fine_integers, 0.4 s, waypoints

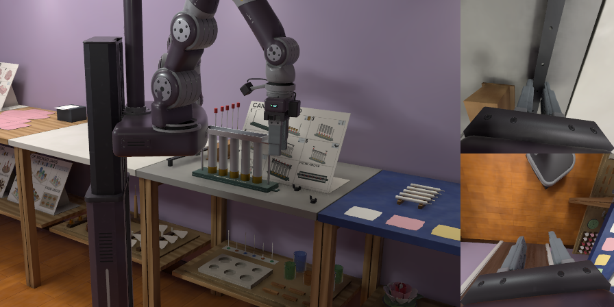R 299 -387 315, 0 0 -100, 42 91 0, 47. L 132 645 29, 0 -1 -100, -71 70 -1, 19. Base. Camera 66 -1661 649, 9 96 -26, 100 -9 1
29936,-38688,31529,-6737,-30637,-28,4667,13225,64498,2921,-12141,28966,-138,1920,0,0,0

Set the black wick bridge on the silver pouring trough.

29936,-38687,31530,-6737,-30637,-46,4667,13189,64245,9531,-12145,28950,-104,0,-12,0,7
